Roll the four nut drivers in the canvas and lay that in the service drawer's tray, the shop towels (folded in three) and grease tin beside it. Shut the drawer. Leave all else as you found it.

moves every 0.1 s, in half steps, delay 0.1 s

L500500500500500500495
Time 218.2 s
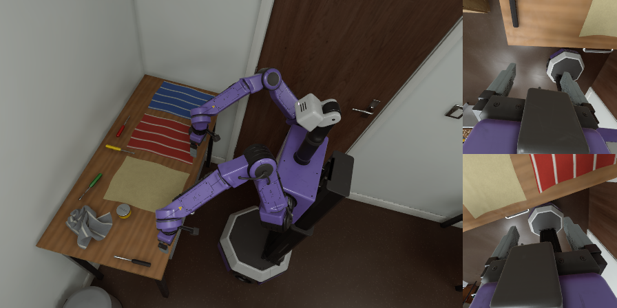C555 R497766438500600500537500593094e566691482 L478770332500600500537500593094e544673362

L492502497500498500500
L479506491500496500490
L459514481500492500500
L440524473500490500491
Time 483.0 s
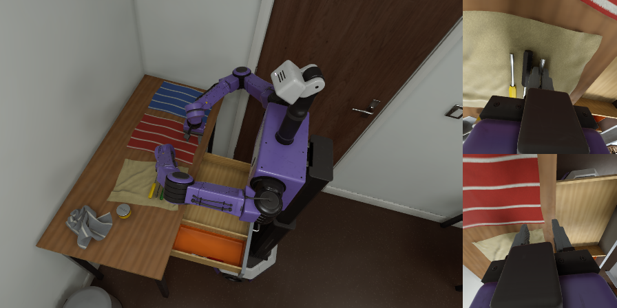C555 R491781459500600501599500487048e545726522 L462811420501600500599499485007e483708355

hold
hold
hold
hold
L500500500502500501506
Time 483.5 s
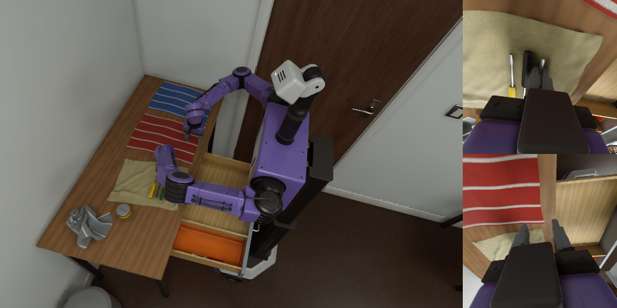C555 R491781459500600501599500487048e545726522 L462812420500600500599500485007e483708355

hold
hold
hold
L500496500
L500490500
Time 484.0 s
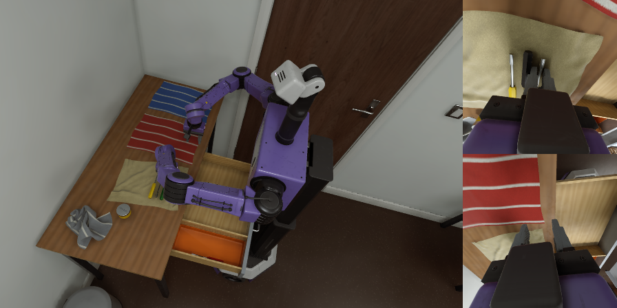C555 R491781459500600501599500487048e545726522 L462812420500600500599500485013e483708355

L501480498498502499500
L501472498
L502462497500504500500
L502456497500504500500e498478483
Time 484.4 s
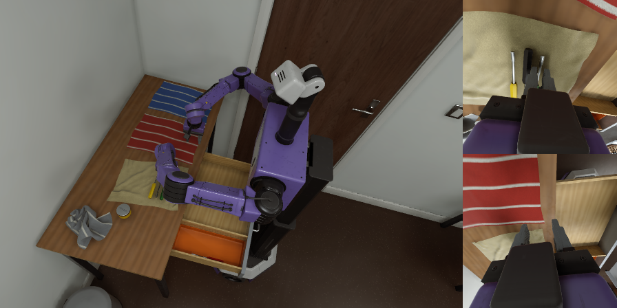C555 R491781459500600501599500487048e545726522 L462808419500600500599500484013e483706354

L506460492500508500500
L510466485500512500500
L519474466500520500500
L525476449500528500500
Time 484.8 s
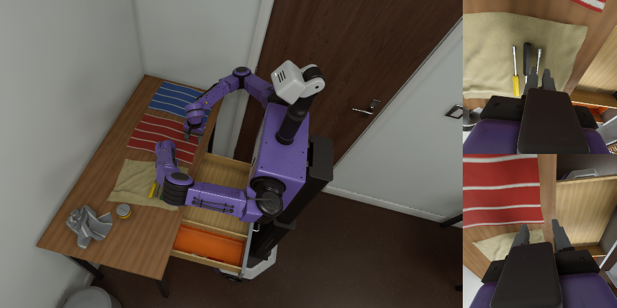C555 R491781459500600501599500487048e545726522 L463801418500600500598500478013e483701350

L534482430500536497500
L540484420500540497500
L543488412498542499500e509482411
L545492411500544500500
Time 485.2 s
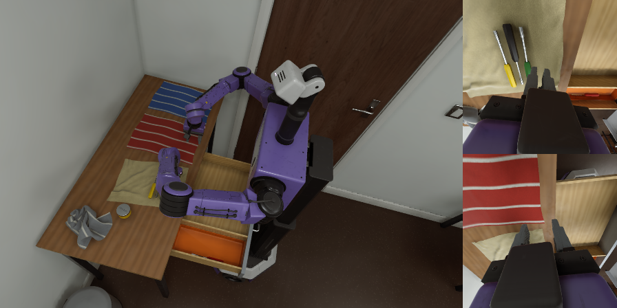C555 R491781459500600501599500487048e545726522 L469797405500600500590500457013e483696339

L541496415500544500500
L538498423498542499500
L534500430498538499500
L532504433500538497500
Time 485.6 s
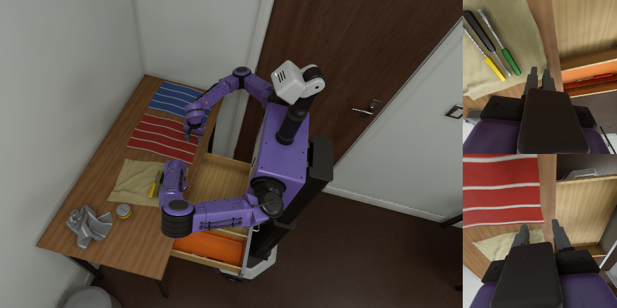C555 R491781458500600501599500487048e545726522 L477796390500600500576500435013e486694323

L531506435500538497500e523510434
L531506435498538496500e526512434
L531508435498538496500
L531510438501536496500
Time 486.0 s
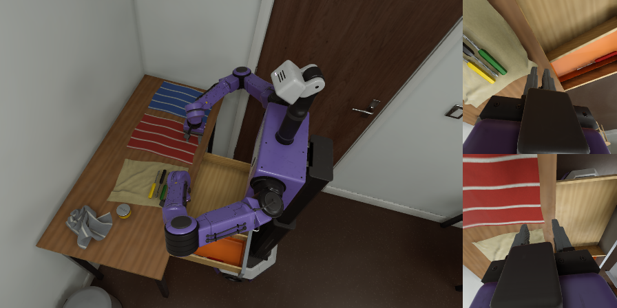C555 R491781459500600501599500487048e545726522 L482797378502600500558499419013e490695311

L530512439501536496500
L531512441501536496500
L532512439498538496500
L534514440500538497500
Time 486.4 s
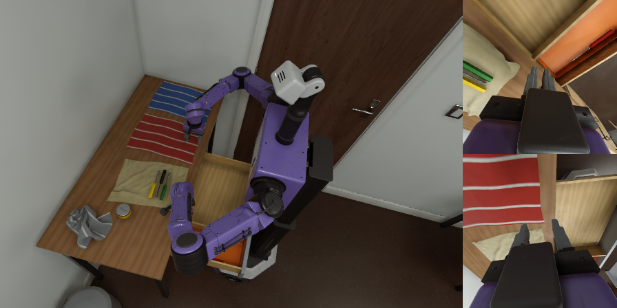C555 R491781459500600501599500487048e545727522 L488799367504600500538498407013e497697300

L537516440500536497500
L538518438501536498500e554524441
L541520435500536500500e564532438
L546526435500538500500
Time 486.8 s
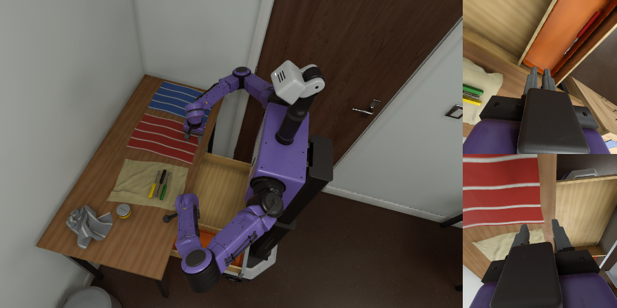C555 R491781459500600501599500487048e545726522 L494802356506600499515498401013e505700290

L552534434500538500500
L553542435502538501500
L554550441502532501500
L549558450502526504500
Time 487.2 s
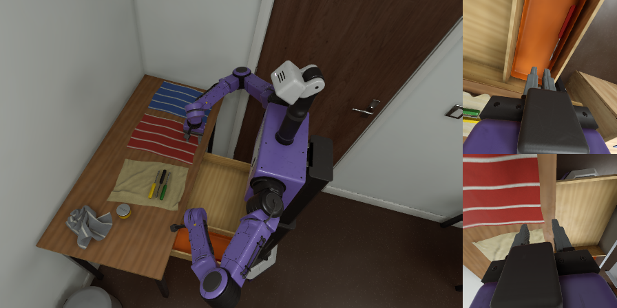C555 R491781459500600501599500487048e545727522 L503809344505600499491499400013e519706279

L543570458502518504500
L537582466501514506500
L527582475
L518574484499506504500
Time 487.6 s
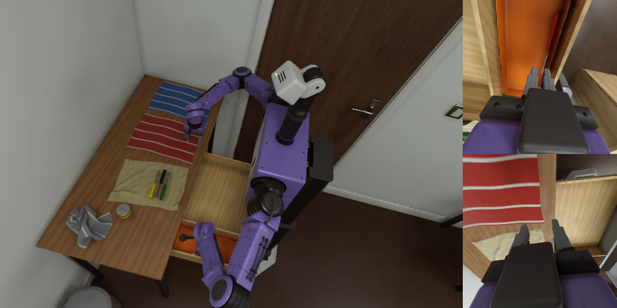C555 R491781458500600501599500487048e545727522 L511822337502600499479500402013e526711275

L509562492500502503500
L505550497
L503538500
L503528500e485518513
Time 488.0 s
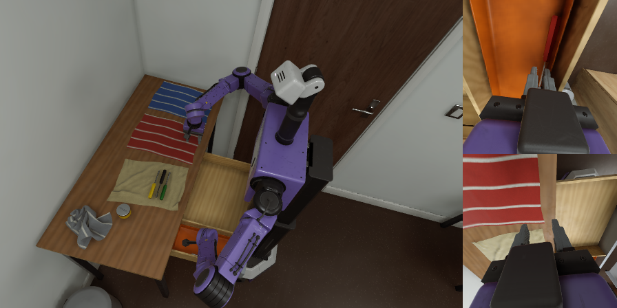C555 R491781459500600501599500487048e545727522 L513833335501600499478499403013e515713281

L502520501
L500512500
L500506500
L500504500
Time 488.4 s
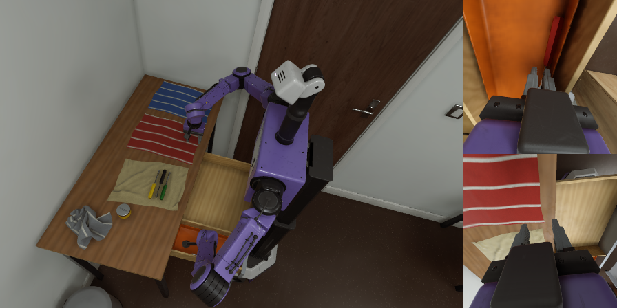C555 R491781459500600501599500487048e545726522 L513837335500600499478500402013e512716284

L500502500
hold
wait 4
L500502500
hold
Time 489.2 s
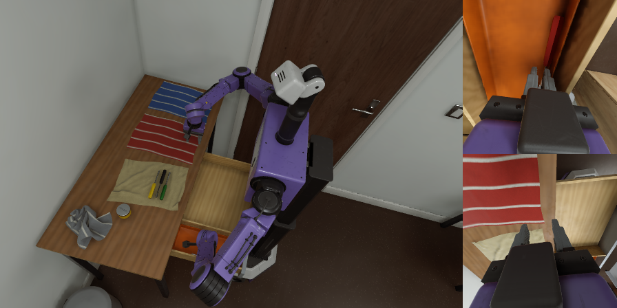C555 R491781459500600501599500487048e545726522 L513837335500600499478500402013e512716284

L500504500
hold
L502504501
hold
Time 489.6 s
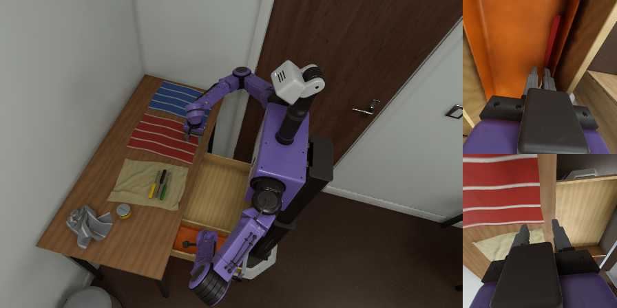C555 R491781459500600501599500487048e545726522 L513838335500600499478500402013e512716284

L502502501
L499502504
L499504507
L501504508
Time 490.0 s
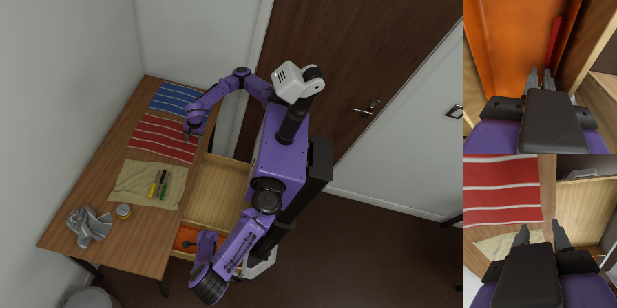C555 R491781459500600501599500487048e545726522 L513838335500600499478500402013e511716285

L503502510
L503502510
L503502510
L504504508
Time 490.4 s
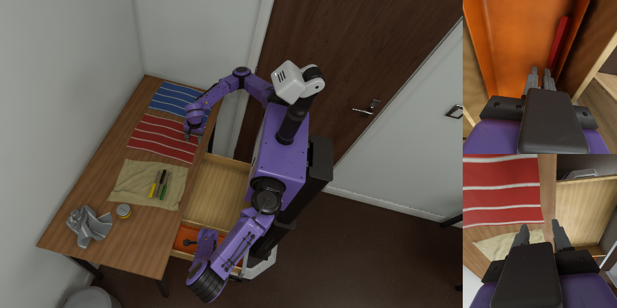C555 R491781459500600501599500487048e545726522 L513839337500600499478500402013e510717286

L502504507
L503504510
L503502510
L503502510
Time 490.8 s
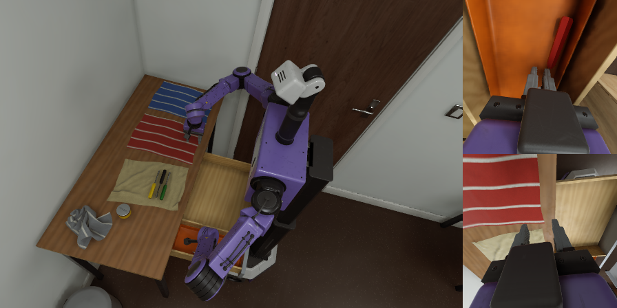C555 R491781459500600501599500487048e545726522 L514839339500600499478499402013e508718287

L502502507
hold
L500502503
hold
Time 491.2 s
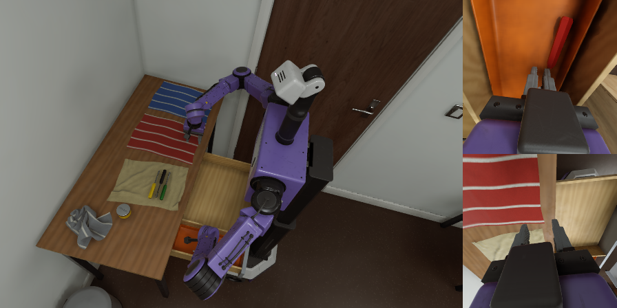C555 R491781459500600501599500487048e545726522 L514839340500600499478499402013e507718288

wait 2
L500496500503500500500
L500492500
L501490498
L500490497502500501500
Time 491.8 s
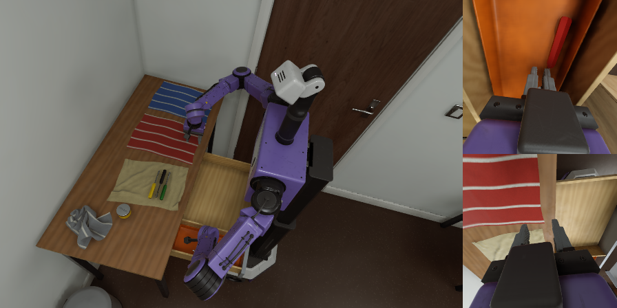C555 R491781459500600501599500487048e545726522 L514838340501600500478500402013e508718288

L498494493
L497498488500500500504
L497500485500500500500
L497500485
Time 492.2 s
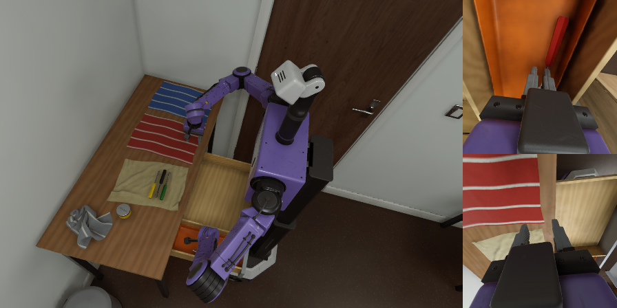C555 R491781459500600501599500487048e545726522 L514837339500600501478501402015e510717286

L497500490
hold
hold
hold
